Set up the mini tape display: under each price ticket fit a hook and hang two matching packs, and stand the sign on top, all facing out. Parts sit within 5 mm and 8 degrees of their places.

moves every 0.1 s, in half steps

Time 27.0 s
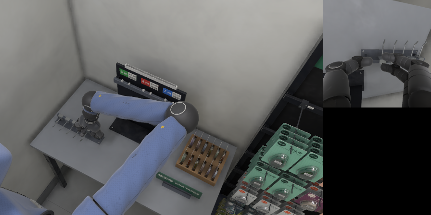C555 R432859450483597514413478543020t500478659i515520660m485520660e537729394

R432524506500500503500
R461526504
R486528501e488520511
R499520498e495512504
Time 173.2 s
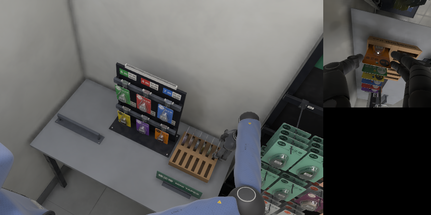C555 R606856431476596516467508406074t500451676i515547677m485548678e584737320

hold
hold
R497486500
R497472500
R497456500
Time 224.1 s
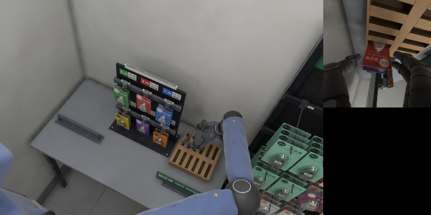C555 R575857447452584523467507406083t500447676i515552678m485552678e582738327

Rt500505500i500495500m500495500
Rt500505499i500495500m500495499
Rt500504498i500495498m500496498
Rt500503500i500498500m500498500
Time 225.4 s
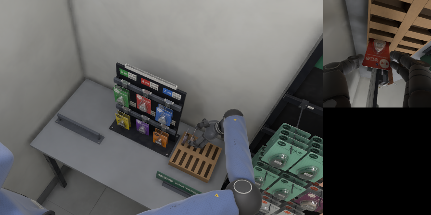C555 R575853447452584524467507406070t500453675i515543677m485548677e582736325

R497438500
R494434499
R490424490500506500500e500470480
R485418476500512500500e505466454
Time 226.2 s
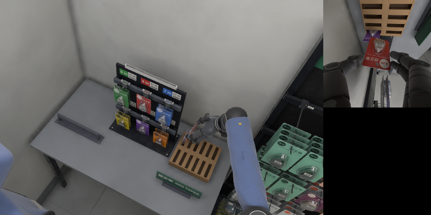C555 R567820436459584534446508416070t500453675i515543677m485548677e585727298

R424454465500536500500e506516421
R420458470498536501500e502508436
R420460472500536503500
R419460475501536502500
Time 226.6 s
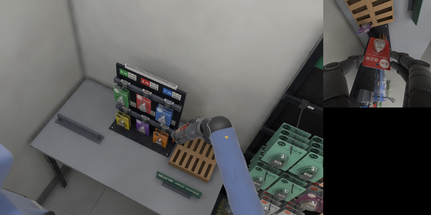C555 R551811430470584545425508435070t500453675i515543677m485548677e586728283

R419462478501534502500
R420464483501536502500
R422466486500536500500e498484504
R423466490498536501500e497472522
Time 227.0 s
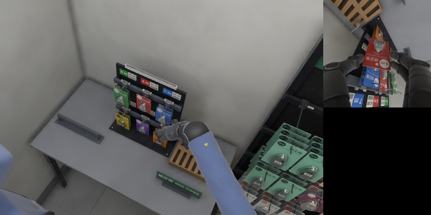C555 R534803426484584552409509458070t500453675i515543677m485548677e586726280

R423466497500536503500e494464539
R424470502500536500500e492456556
R428470504500536500500e485450574
R429470508500536500500e479438586
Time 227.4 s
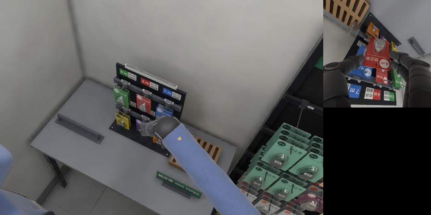C555 R518797426498584555401508485070t500453675i515543677m485548677e583716294

R429470515500536500500
R433474520500536500500
R436474528500536500500e454440622
R441474531500536500500
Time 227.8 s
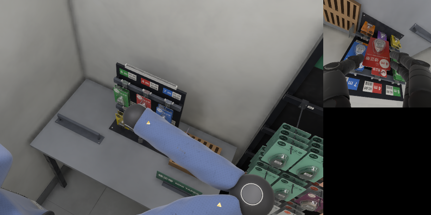C555 R506792430511583554401508509070t500453675i515543677m485548677e574700319

R446478535500532500500e427420609
R455482536499528498500e416400588
R472490533499520498500e427416557
R493500530500510500500e458450524
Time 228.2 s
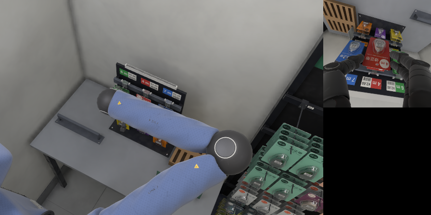C555 R495788439524584549406508533070t500453675i515543677m485548677e557680339

R503504520e483480508
R504502512
hold
R497498502
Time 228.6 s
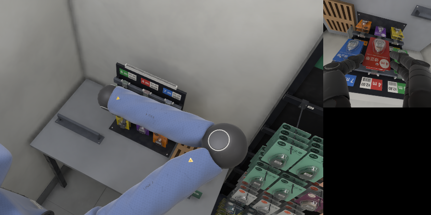C555 R496790442524584549406507534070t500453675i515543677m485548677e555677341

hold
hold
hold
hold
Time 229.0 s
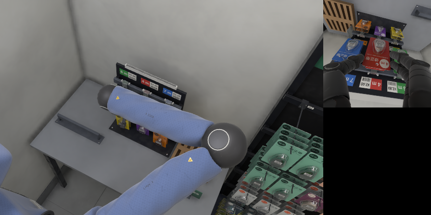C555 R496790443524584549406507534070t500453675i515543677m485548677e555677341

hold
R500502503
R500506507500498500500
R502504509
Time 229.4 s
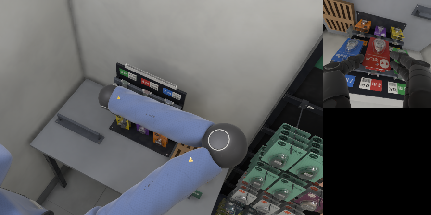C555 R496791444524584549406507533070t500453675i515543677m485548677e555678341

R501502504
R498500501
hold
hold
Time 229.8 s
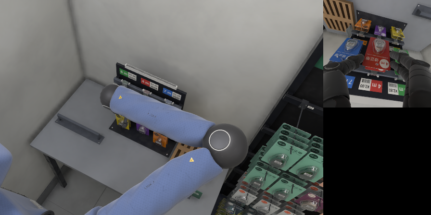C555 R497791444524584549406507533070t500453675i515543677m485548677e556679342

R499502508
R499506516498500501500
R503508518
R505506516
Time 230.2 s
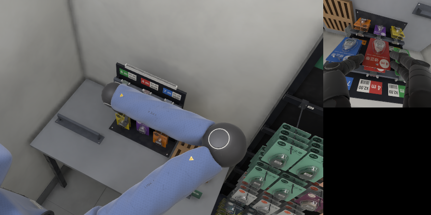C555 R497793447523584549406507533070t500453675i515543677m485548677e556681343

R505504514
R504504515
R506504518e504510502
R508502521
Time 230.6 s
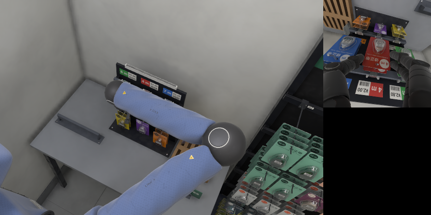C555 R500795451523584549406507533070t500453675i515543677m485548677e556682345

R508498521
R506498518t500502499m500496499
R503498510t500501500m500499500
Rt500499501i500501501m500501501
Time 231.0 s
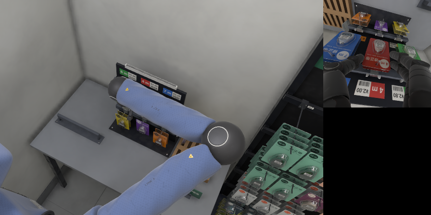C555 R502795455523584549406507533070t500453675i515543677m485548677e556683346

Rt500498501i500503501m500502501
Rt500497501i500504501m500503501
Rt500496500i500505500m500504500
Rt500495500i500506500m500504500
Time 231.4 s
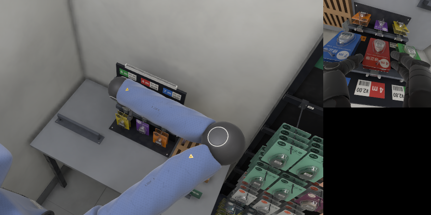C555 R502795455523584549406507533077t500450676i515547678m485551678e556683346

Ri500505500
Ri500504500m500501500
hold
hold
hold
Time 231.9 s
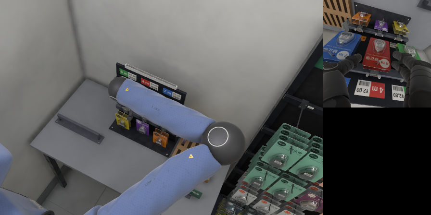C555 R502795455523584549406507533084t500446676i515552678m485553678e556683346

R491494484
R485492466500498500500t500498500i500502500m500501500
R488500447500492500500e523506463
R501512432500486500500e541518437
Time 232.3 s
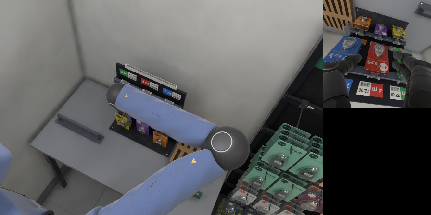C555 R500795448522584550405507530086t500445676i515553678m485554678e558683342

R522530426500480500500e556532411
R539544429498474501500e569556391
R547546443498470501500e578578380
R551544452498468501500e572592376
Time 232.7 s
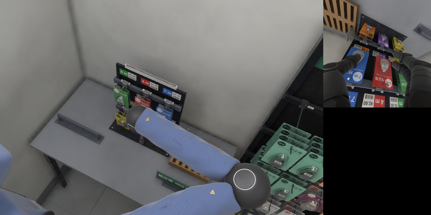C555 R509804432511584553401507509087t500444676i515554678m485554678e571693320

R557544463500466500500e563596373
R561544472500464500500e552598376
R566538485500464500500e541588387
R571538495500462500500e528576407
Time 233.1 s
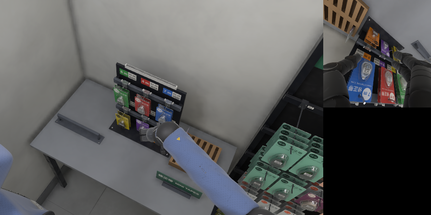C555 R524814427496584554402507482087t500444676i515554678m485554678e582712295

R570534507500462500500e520570433
R569532516500464500500
R571528525503464500500
R568524531502464499500
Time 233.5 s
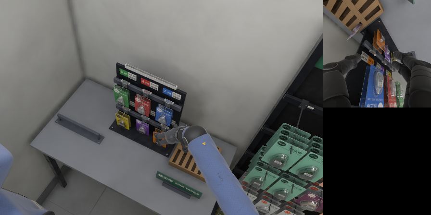C555 R538821431483584551409507459087t500444676i515554678m485554678e585723286

R566524535500464500500
R561520539502464499500
R560520540502464499500e502518546
R555520541502464499500e500516560
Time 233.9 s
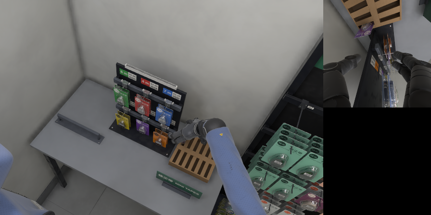C555 R554828440467584543427507432087t500444676i515554678m485554678e586726294

R550522540500466497500
R545520541500466497500
R539520536500464500500
R532520529500464500500
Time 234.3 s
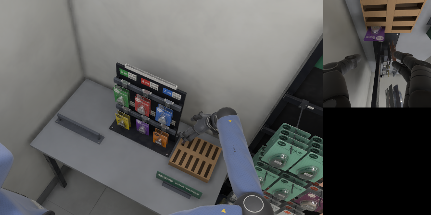C555 R563833448456584533449507414087t500444676i515554678m485554678e584726310

R524520525500466497500e486510578
R515522516500472497500e487520570
R507526510500480497500e489516553
R502528503500490497500e492512536
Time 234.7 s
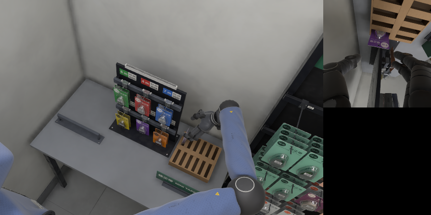C555 R567840451452584524466507406087t500444676i515554678m485554678e581727324

R500524500500496500500
R499514498
hold
R497500500
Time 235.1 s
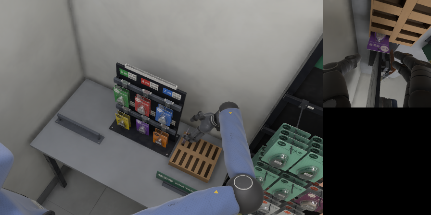C555 R567843451451584524467507406087t500444676i515554678m485554678e581729326

hold
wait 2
R497510500
R497526500
R497538500
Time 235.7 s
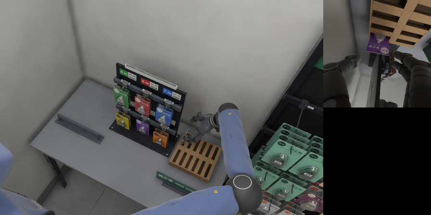C555 R567846451451584523467507406087t500444676i515554678m485554678e581731327

R496542501
R496538501
R497528500500502497500
R496518498
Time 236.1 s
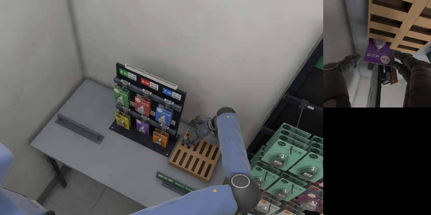C555 R567855452452584524467507406087t500444676i515554678m485554678e581735329

R496510498500500500500
hold
hold
hold
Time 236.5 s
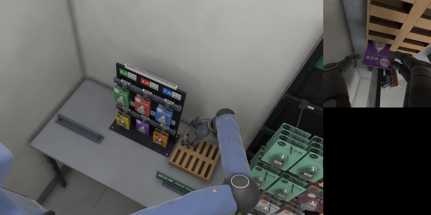C555 R566857452452584524467507406087t500444676i515554678m485554678e581736329

R499500498
R499504498502498499500
hold
hold
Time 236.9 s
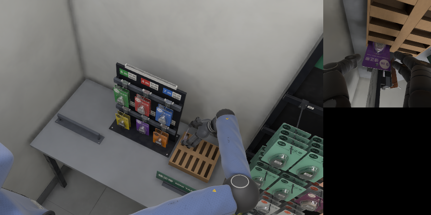C555 R567858451452584524467508406087t500444676i515554678m485554678e581737330

Rt500505500i500496500m500495500
Rt500506500i500495500
Ri500495500m500495500
Rt500505499i500495500m500495499
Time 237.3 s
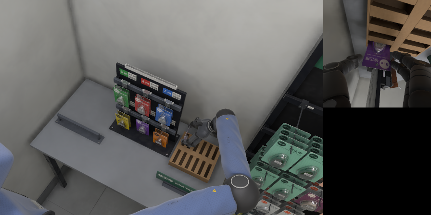C555 R567858451452584524467508406077t500450676i515549678m485549678e581737330

Rt500503499i500498499m500498499
Rt500504500i500497500m500496500
Rt500504501
Rt500505499i500496500m500495500
Rm500495500
Rm500494500
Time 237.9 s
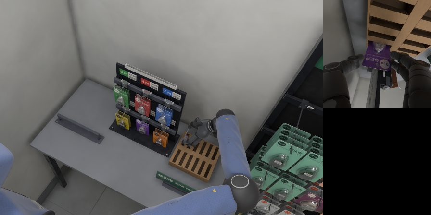C555 R567858451452584524467508406070t500453675i515544678m485548678e581737330

hold
R497494500
R497486500
R499474498
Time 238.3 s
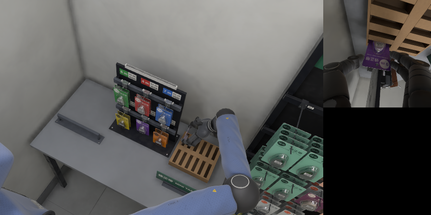C555 R567856451452584524467508406070t500453675i515544678m485548678e581736329

R499458498
R496446498
R496438498
R495436496e496468498
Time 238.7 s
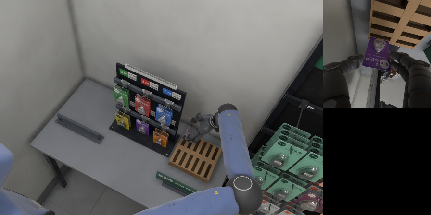C555 R567845451452584524467508406070t500453675i515544678m485548678e581731327

R484440482497508500500
R471446464500520500500
R459462448500528500500
R451474444501532502500
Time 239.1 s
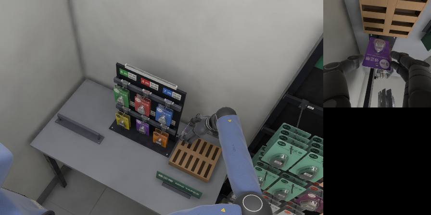C555 R560835443457585531452508412070t500453675i515544678m485548678e584728312

R446486448501536502500
R444492452501536502500e509522418
R443494457500534503500
R443496463501534502500
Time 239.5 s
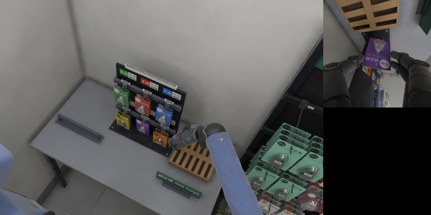C555 R549834433467584542430508429070t500453675i515544678m485548678e587732292

R445502469500534500500
R443504470500536500500
R440508477500536503500
R441510481501534502500e501506492
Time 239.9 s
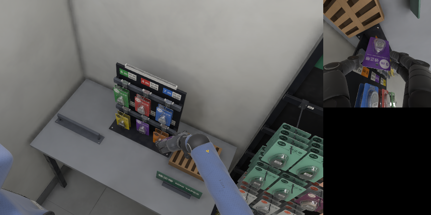C555 R537835428479584550413508451070t500453675i515544678m485548678e587736285

R440510487500534500500
R438510494500534500500
R438514497500534500500
R438514501500536500500
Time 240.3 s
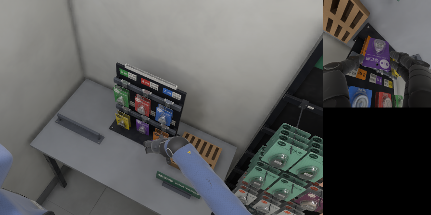C555 R524839427494584554403508476070t500453675i515544678m485548678e587736291

R436514505500536500500e494488582
R434514512500536500500e486478608
R433512517500536500500
R436512521500536500500e470492637
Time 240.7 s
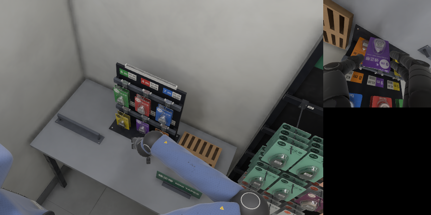C555 R511842430508584554400507503070t500453675i515544678m485548678e584731315

R440508523499534498500e461492641
R444506525499530498500e449484643
R448506527500528497500e442476636
R450504530502528499500e430478634
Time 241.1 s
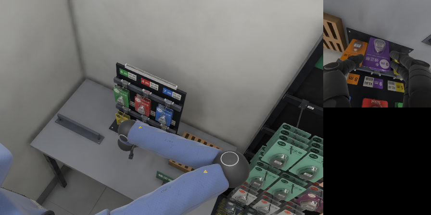C555 R499844436520583551404508526070t500453675i515544678m485548678e573727346

R461506531500522500500e443486600
R484508532499512498500e471502552
R500508523e490510520
R502506513
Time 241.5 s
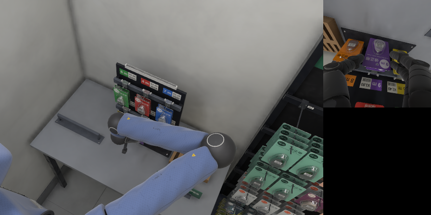C555 R496847442525583549406508533070t500453675i515544678m485548678e564726362

R500500507
hold
hold
R497498500
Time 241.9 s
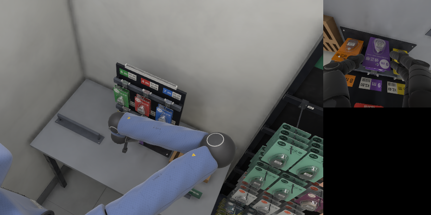C555 R496847443525583549406508533070t500453675i515544678m485548678e564726362

hold
hold
hold
R499504508501500502500
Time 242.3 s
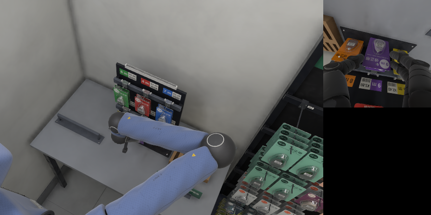C555 R496847443525583549406508533070t500453675i515544678m485548678e564726362

R500508517504498502500
R504510519
R507508520
R504508519500498500500
